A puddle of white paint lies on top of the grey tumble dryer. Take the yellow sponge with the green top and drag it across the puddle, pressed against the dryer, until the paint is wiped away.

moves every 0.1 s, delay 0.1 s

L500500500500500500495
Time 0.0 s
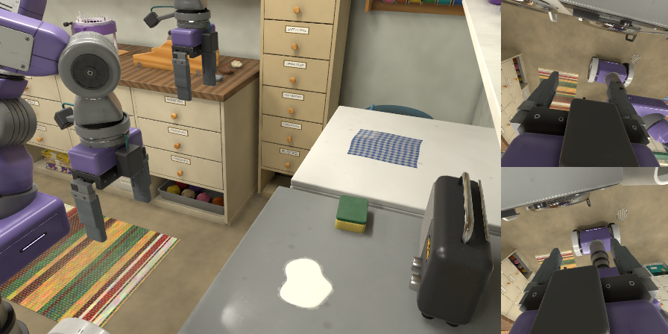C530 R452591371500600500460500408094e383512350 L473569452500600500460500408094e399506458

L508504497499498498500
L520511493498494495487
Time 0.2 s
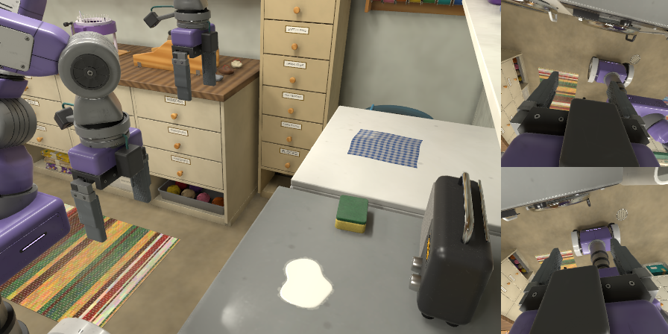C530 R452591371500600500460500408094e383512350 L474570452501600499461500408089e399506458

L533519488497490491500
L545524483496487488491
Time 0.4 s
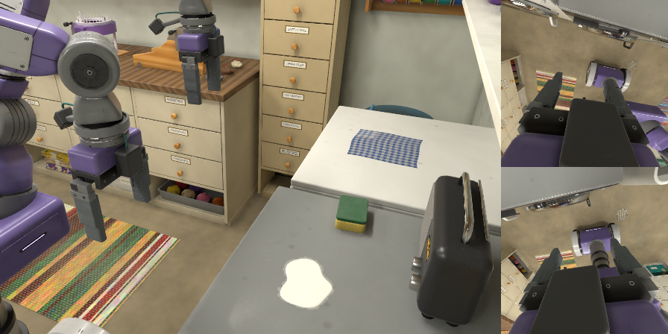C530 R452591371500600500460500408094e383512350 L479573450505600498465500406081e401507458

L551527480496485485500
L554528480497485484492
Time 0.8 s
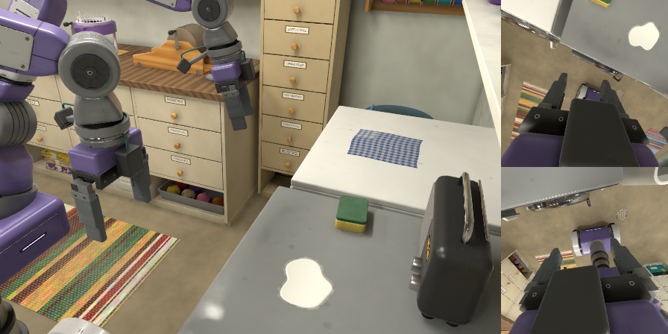C530 R452591371500600500460500408094e383512350 L503586441529596497489501401064e414512453

L554528481499484484500
L554528481500485484492
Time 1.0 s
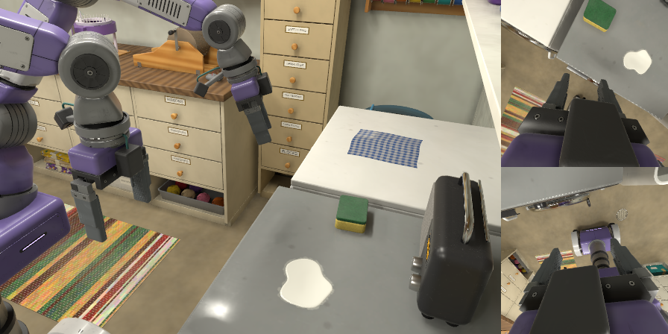C530 R452591371500600500460500408094e383512350 L515592437539592501501500400056e421516449

L553528480501485484500
L553528482502485484494
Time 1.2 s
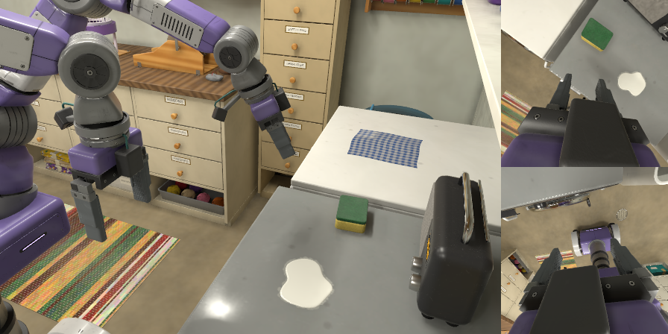C530 R452591371500600500460500408094e383512350 L526598433549587506512500401048e428521442

L553530485503486485500
L552532489503488487500
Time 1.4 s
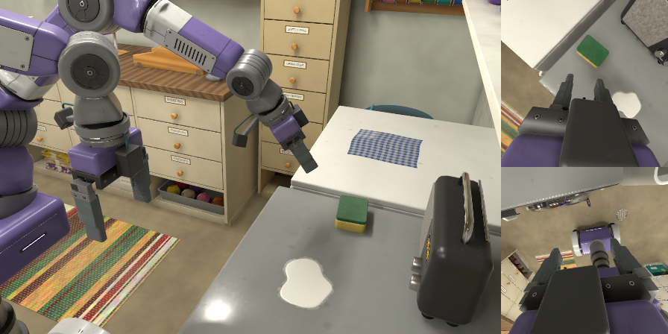C530 R452591371500600500460500408094e383512350 L537605430557581513523500403042e436529433

L547533494503491490500
L539531499502495493500
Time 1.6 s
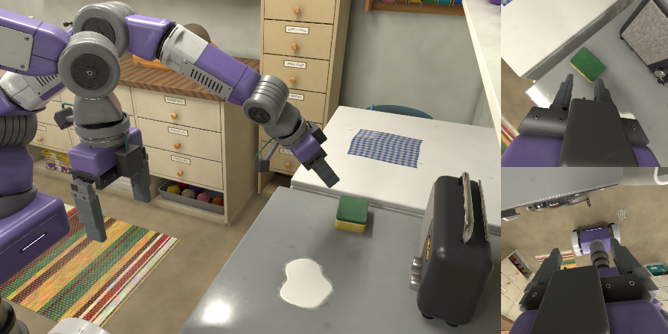C530 R452591370500600500460500408094e382512350 L548612428561577519530500404042e443540427

L529526503501497496500
L521519505
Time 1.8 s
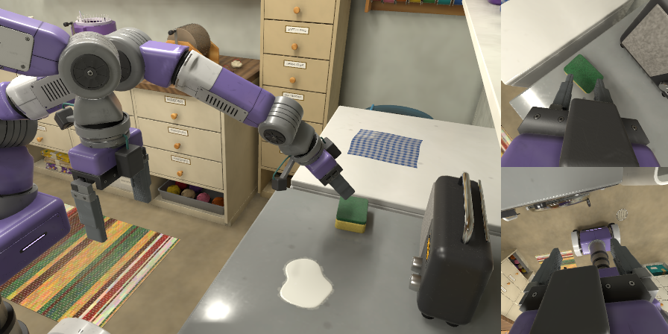C530 R452591371500600500460500408094e382512350 L554618429563575521532500405042e447549425

L512512503
L505505502500500499500
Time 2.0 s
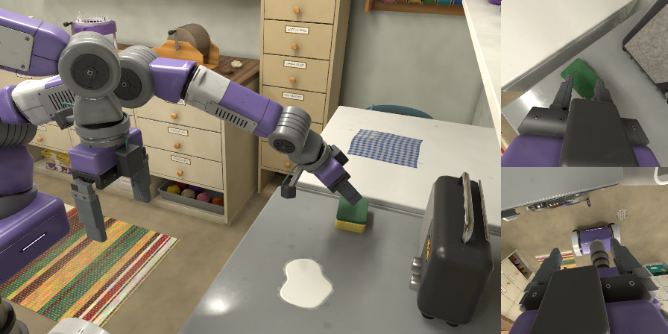C530 R452591371500600500460500408094e382512350 L557621429563575522532500405042e449555426

hold
hold
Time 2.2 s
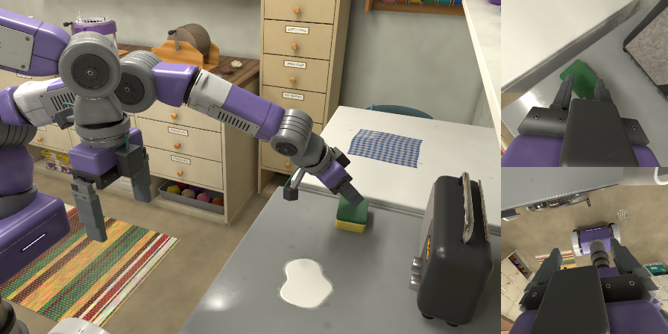C530 R452591371500600500460500408094e383512350 L557621430563574522532500405042e449555426

L501501500
L504508501
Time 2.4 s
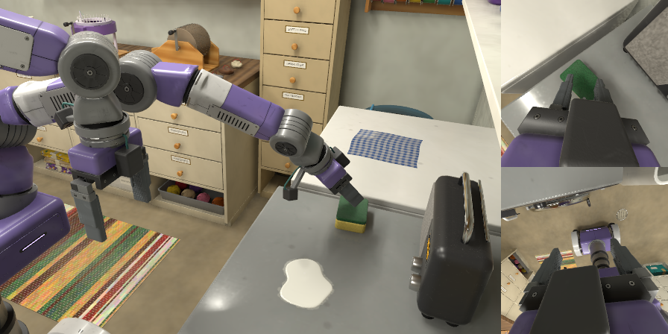C530 R452591371500600500460500408094e383512350 L558621430563574522532500405042e449555426

L507515502
L508517503
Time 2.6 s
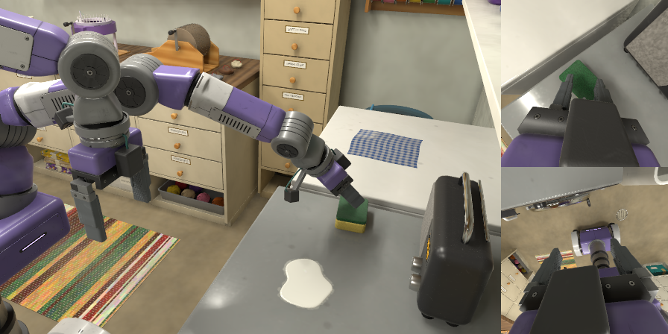C530 R452591371500600500460500408094e383512350 L558623430563574522532500405042e450557426

L507514503
L504510502
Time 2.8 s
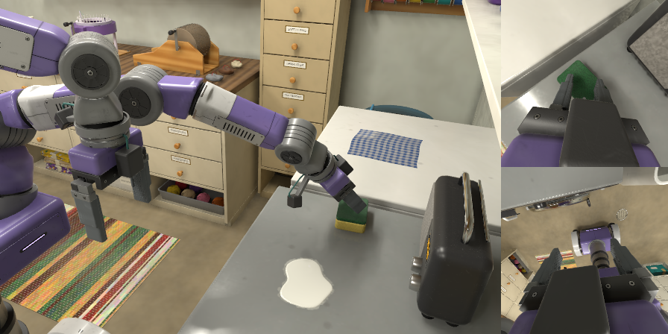C530 R452591371500600500460500408094e383512350 L561627431563575522532500405042e452564426

L503507502500501500500
L502505500500505500497
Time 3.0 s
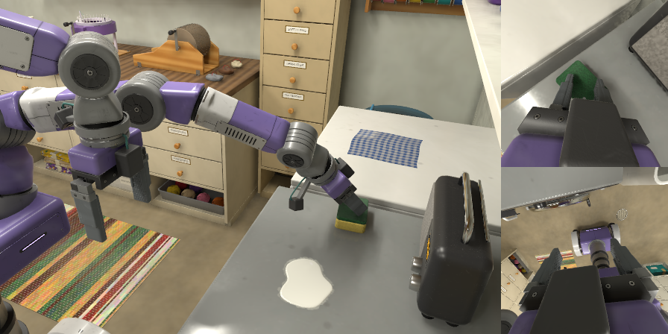C530 R452591370500600500460500408094e383512350 L561628431563574521532500405042e452566427

L501504500500510500500
L500503500500516500500
